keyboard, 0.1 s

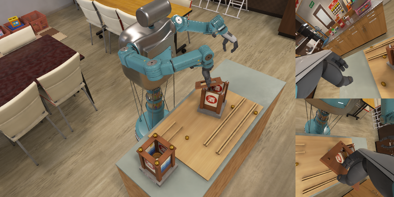R 268 927 959, 17 86 -49, 17 46 87, 26, tips 15 26 124, 21 67 125, 5 68 125. L 474 951 1308, 0 100 0, -94 0 34, 30, tips 15 -25 125, 21 -69 126, 4 -69 126. Base. Camera 2101, -7 73 68, 100 10 0

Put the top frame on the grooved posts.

R> d8 f3 w9 i4 e2 j1 x15 L> x1
